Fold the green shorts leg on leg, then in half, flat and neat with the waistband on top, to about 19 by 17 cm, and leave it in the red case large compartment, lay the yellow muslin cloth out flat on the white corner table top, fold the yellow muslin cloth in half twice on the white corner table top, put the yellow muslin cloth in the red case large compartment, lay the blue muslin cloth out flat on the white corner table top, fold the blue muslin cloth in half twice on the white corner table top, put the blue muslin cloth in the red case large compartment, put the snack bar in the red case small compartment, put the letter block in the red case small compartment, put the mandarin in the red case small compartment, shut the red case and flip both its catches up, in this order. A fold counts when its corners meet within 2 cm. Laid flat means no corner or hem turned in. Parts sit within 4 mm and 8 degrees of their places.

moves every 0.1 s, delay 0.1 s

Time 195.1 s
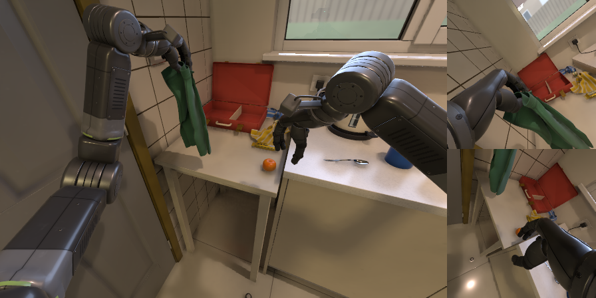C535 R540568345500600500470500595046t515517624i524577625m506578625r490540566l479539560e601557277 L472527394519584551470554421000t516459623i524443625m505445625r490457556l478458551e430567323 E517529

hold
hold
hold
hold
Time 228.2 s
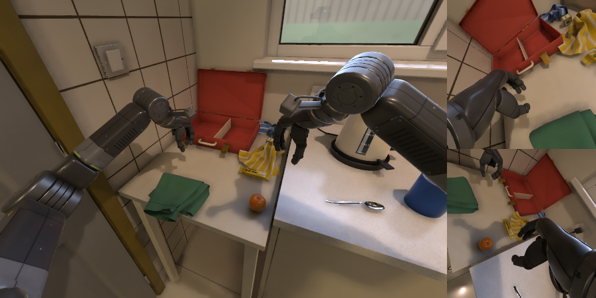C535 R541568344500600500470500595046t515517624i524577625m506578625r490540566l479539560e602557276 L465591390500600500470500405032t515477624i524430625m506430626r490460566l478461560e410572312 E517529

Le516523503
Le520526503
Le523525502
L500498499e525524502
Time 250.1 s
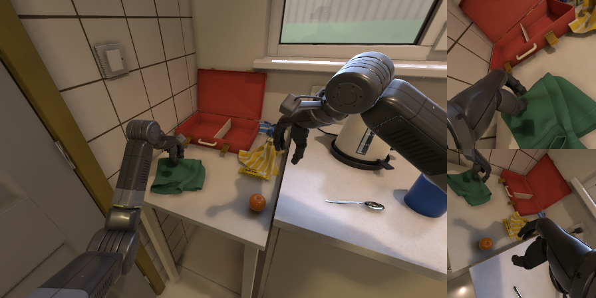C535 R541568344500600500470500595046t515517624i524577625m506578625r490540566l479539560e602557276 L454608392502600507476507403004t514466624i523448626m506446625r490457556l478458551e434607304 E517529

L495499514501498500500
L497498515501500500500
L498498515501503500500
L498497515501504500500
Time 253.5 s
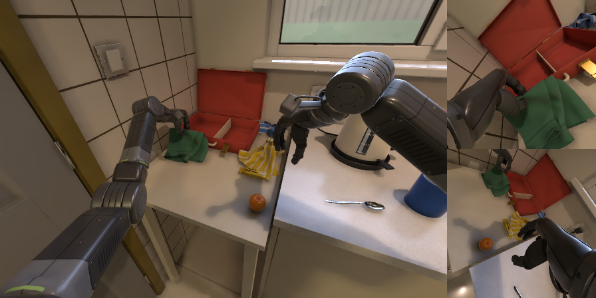C535 R541568344500600500470500595046t515517624i524577625m506578625r490540566l479539560e602557276 L458594424511596526464528411004t514466624i523448626m507446625r490457556l478458551e441583318 E517529

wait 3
R500499499 L500498498 B500500499
R499499499500499500500 L497498497500499500500 B500501497
R497499500 L494498496 B500503494
R495499500500498500500 L490498495500498500500 B500504490
R493499501500497500500 L486499493500497500500 B500506487
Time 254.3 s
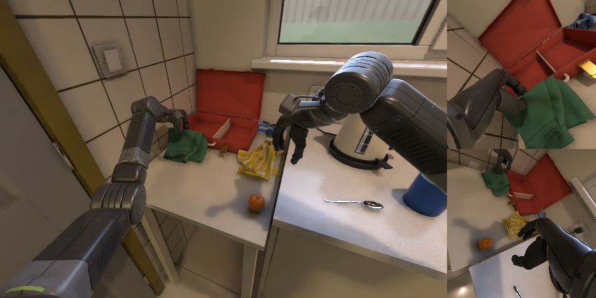C535 R540568344500600500469500595046t515517624i524577625m506578625r490540566l479539560e601557276 L457594423511596526464528411004t514466624i523448626m507446625r490457556l478458551e440584319 E517529

R493499502500497500500 L483499491500497501500 B499507485
R492498502500496500500 L481498490500497500500 B499508482
R490498501501496500500 L480498489500496500500 B500508480
R490499502501496500500 L479498489500495500500 B500509479
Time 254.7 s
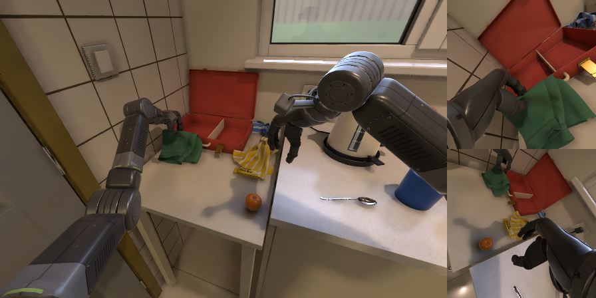C535 R538568345500600500465500594046t515517624i524577625m506578625r490540566l479539560e599557276 L451594421510596526467528410004t515466624i523448626m507446625r490457556l478458551e436588317 E517529

R490500503500496500500 L479499489500495500500 B500509478
R490499502500495500500 L478498487500495500500 B500509477
R489498501500495501500 L478498486500496500500 B500509478
R490499501500495501500 L479498486499496500500 B499510479
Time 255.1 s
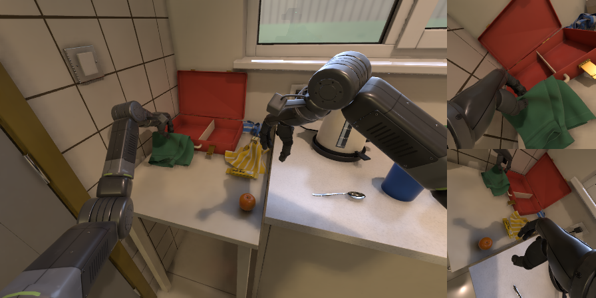C535 R530570346500600500460500592046t515517624i524577625m506578625r490540566l479539560e592558277 L439596416508596527473528408004t515466624i523448626m507446625r490457556l478458551e428594314 E517529

R490499501500496500500 L480498487500496500500 B499509479
R490499501500496500500 L482498488500496500500 B500508481
R493499500501497500500 L485499489500496500500 B500507483
R494499500500497500500 L488498491 B500506486
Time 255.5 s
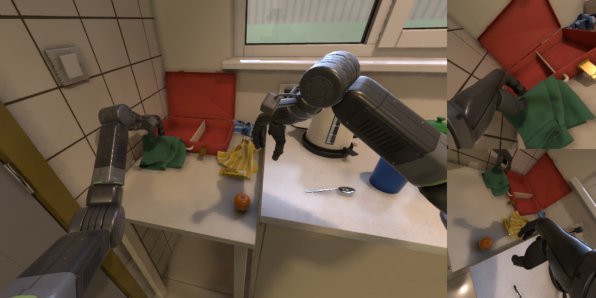C535 R531570347500600500454500589046t515517624i524577625m506578625r490540566l479539560e595559279 L436596411507596527479528406004t515466624i523448626m507446625r490457556l478458551e429598310 E517529

R495499499500497500500 L490499491500498500500 B499505488
R496498499 L492497493500498500500 B500504492
R498499499 L495498495 B500502495
hold
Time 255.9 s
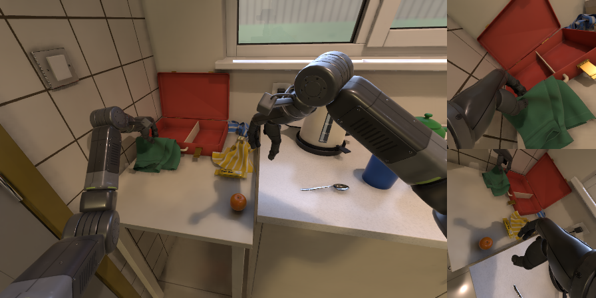C535 R521571347500600500449500586046t515517624i524577625m506578625r490540566l479539560e587560281 L422597406506596527484528405004t515466624i523448626m507446625r490457556l478458551e419600306 E517529

L500498498 B500500499
R500499498500499500500 L499497497500499501500 B500501498
R498499498 L496498496 B500502496
R496498499500499500500 L495499495500499500500 B500503494
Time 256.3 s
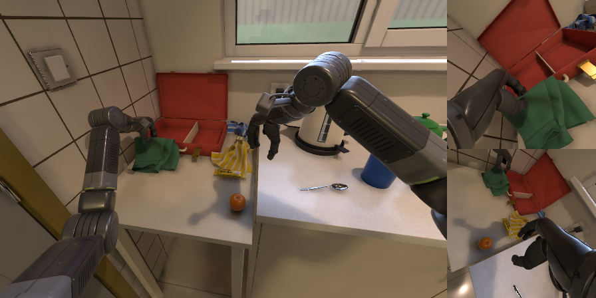C535 R521572347500600500449500586046t515517624i524577625m506578625r490540566l479539560e586560281 L421597406505596527484527405004t515466624i523448626m507446625r490457556l478458551e419600306 E517529

R496498499501498500500 L494499494500499500500 B500503493
R496499499 L493498493500498500500 B499503492
R496499499500498500500 L492498492500498500500 B499504490
R495499499500498500500 L491497491500498500500 B500505489
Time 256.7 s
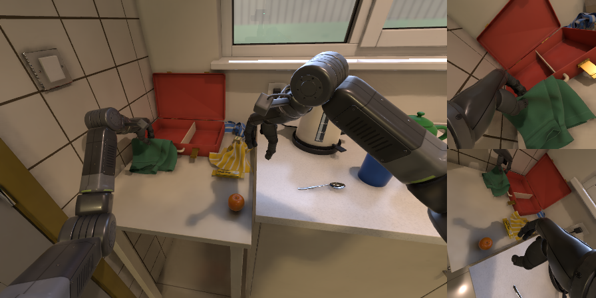C535 R519572347500600500447500585046t515517624i524577625m506578625r490540566l479539560e585560281 L419598404504596527486527405004t515466624i523448626m507446625r490457556l478458551e418602305 E517529

R494499500500497500500 L489498491500497500500 B500505488
R494499501500497500500 L488499491500497500500 B500505487
R494499499500497500500 L488499489500497500500 B500506485
R493498499500497501500 L487497488501497500500 B500507485
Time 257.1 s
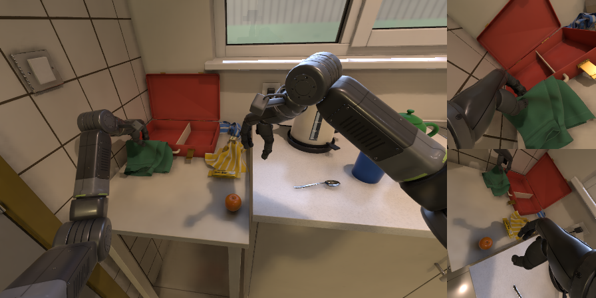C535 R521570348500600500445500584046t515517624i524577625m506578625r490540566l479539560e586558282 L419596402504596527488527404004t515466624i523448626m507446625r490457556l478458551e418602304 E517529

R492499499500497501500 L486498487500497500500 B499507484
R491499499500497500500 L485498487500497500500e496505494 B499507483
R491499498501496500500 L485498486500496500500 B500507483
R492499499501496500500 L486498486500496500500 B500508483
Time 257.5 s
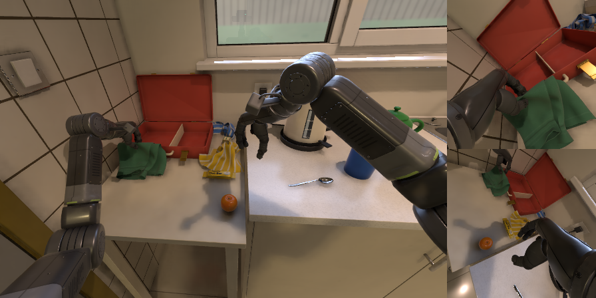C535 R517570348500600500442500581046t515517624i524577625m506578625r490540566l479539560e584558282 L413596398503596528492528404004t515466624i523448626m507446625r490457556l478458551e416604301 E517529

R492499500500496500500 L486498486500496500500 B500508482
R491498499500497500500 L485498485500497500500 B500507482
R491498498500496500500 L485498484500497500500 B500507482
R492499498500496500500 L486498485500496501500 B499508482
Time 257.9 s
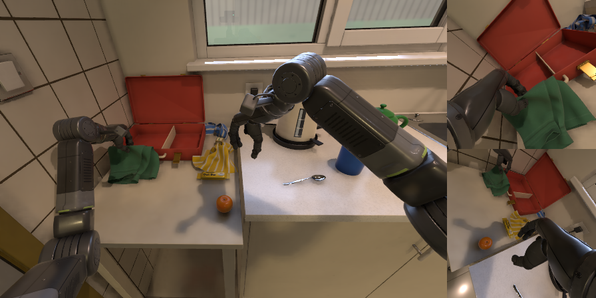C535 R511569348500600500438500578046t515517624i524577625m506578625r490540566l479539560e579557283 L405595393502596528497528404004t515466624i523448626m507446625r490457556l478458551e410606298 E517529

R492499499500497500500 L487498485500496500500 B499508483
R491499498500497500500 L487498485500496500500 B500507484
R492498498500497500500 L488498486500497500500 B500506484
R493499499500497501500 L489498487499497500500 B500506484
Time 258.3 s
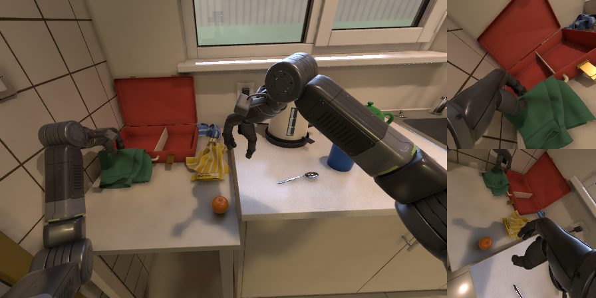C535 R507569348501600500434501575046t515517624i524577625m506578625r490540566l479539560e576557284 L399595388500596528502528404004t515466624i523448626m507446625r490457556l478458551e408608295 E517529

R494499498501497501500 L489498487500497500500 B500506485
R493499497501497500500 L490498487500497500500 B499506486
R493499497500497500500 L491499487500497500500 B499506487
R494498497500497500500 L492498488 B500505488
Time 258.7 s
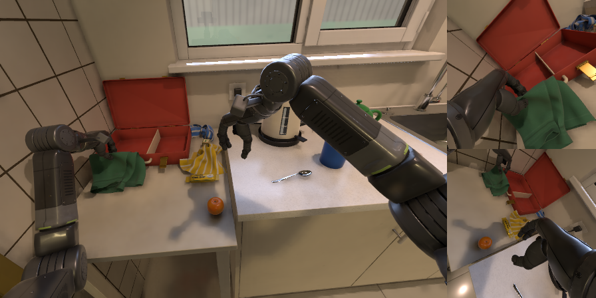C535 R507576350500600500431500572046t515517624i524577625m506578625r490540566l479539560e576563287 L397602384499596528507528404004t515466624i523448626m507446625r490457556l478458551e408616293 E517529

R496498498 L493498490500498501500 B500505490
R497499499500498500500 L495498492500498501500 B500504491
R497499499 L495498492500498500500 B500503492
R497499498500499500500 L495498493 B500502494
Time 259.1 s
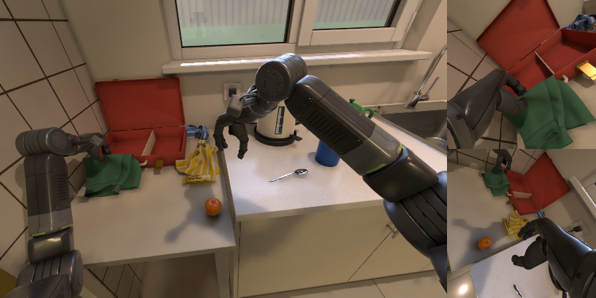C535 R505576350500600500428500570046t515517624i524577625m506578625r490540566l479539560e575563288 L394602381497596528510528404004t515466624i523448626m507446625r490457556l478458551e408617291 E517529

R498499498500499500500 L497497494500499500500 B500502495
L498498495
B500501498
hold
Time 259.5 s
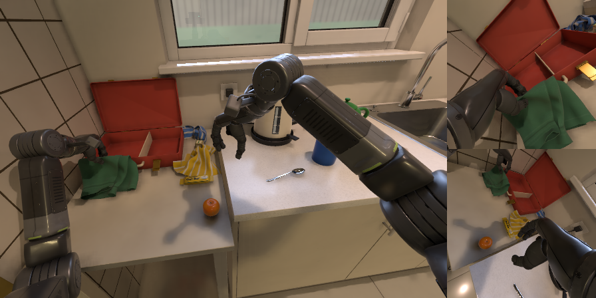C535 R503576350500600500427500568046t515517624i524577625m506578625r490540566l479539560e574563289 L392602378497596527511527405004t515466624i523448626m507446625r490457556l478458551e407617289 E517529

hold
hold
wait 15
E509499
E533496
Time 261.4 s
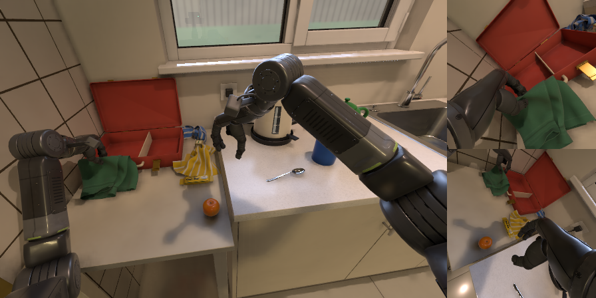C535 R503576350500600500427500568046t515517624i524577625m506578625r490540566l479539560e574563289 L392602378497596527511527405004t515466624i523448626m507446625r490457556l478458551e407617289 E518529

E564493
E587490
E591489
E573491
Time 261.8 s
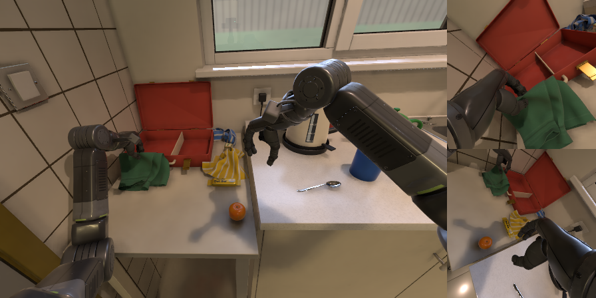C533 R524569347500600500438500579046t515517624i524577625m506578625r490540566l479539560e585556276 L418595392501596527497527404004t515466624i523448626m507446625r490457556l478458551e419610302 E533527

hold
hold
hold
hold
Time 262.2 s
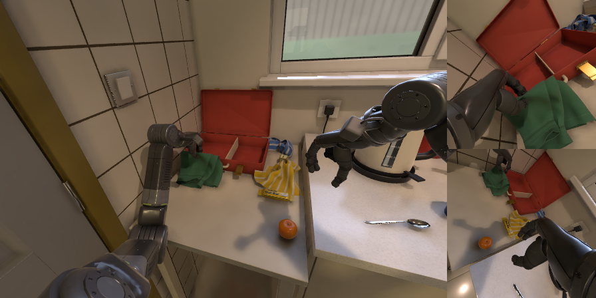C530 R553574337500600500464500593046t515517624i524577625m506578625r490540566l479539560e590561251 L465600412509596526468527409004t515466624i523448626m507446625r490457556l478458551e439615325 E544526

hold
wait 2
L500496501
L501493503
L501490506
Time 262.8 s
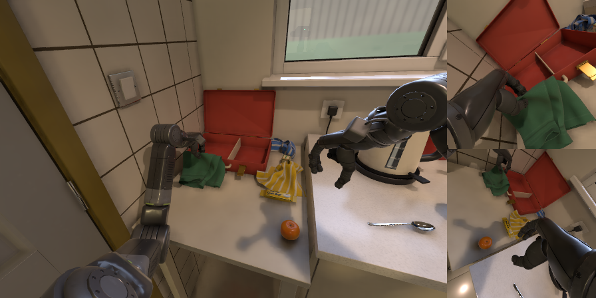C530 R557570335500600500465500594046t515517624i524577625m506578625r490540566l479539560e593557249 L470595411510596526468527409004t515466624i523448626m507446625r490457556l478458551e444610325 E544526

L502488509
L502487511
L502487512501499500500
L502489512
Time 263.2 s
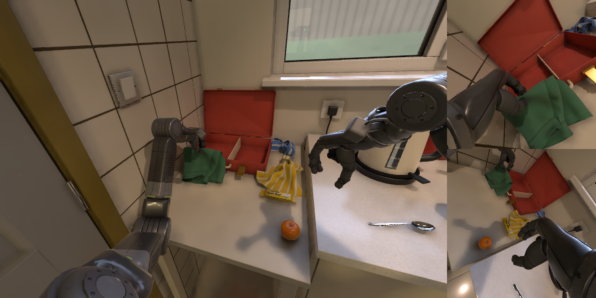C530 R557570335500600500465500594046t515517624i524577625m506578625r490540566l479539560e593557249 L471591416510596526468527409004t515466624i523448626m507446625r490457556l478458551e445605329 E544526

L502492512
L503495513
L503497513
L504498514501500500500
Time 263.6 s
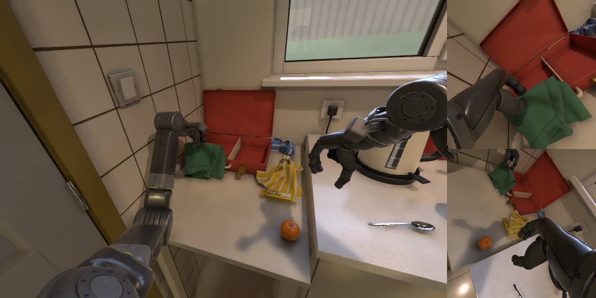C530 R557570335500600500465500594046t515517624i524577625m506578625r490540566l479539560e593557249 L472589421509596526468528409004t515466624i523448626m507446625r490457556l478458551e446601332 E544526

L504497514
L505498514502500499500
L505499514
L506500514
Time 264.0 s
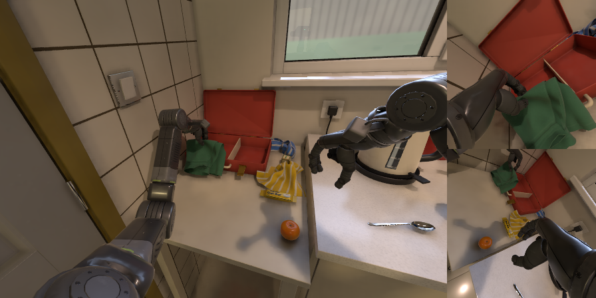C530 R557570335500600500465500594046t515517624i524577625m506578625r490540566l479539560e593557249 L473589428510596527468529410004t515466624i523448626m507446625r490457556l478458551e448598335 E544526

L506499514501500500500
L506498515502499500500
L505499514
L505500514502500499500
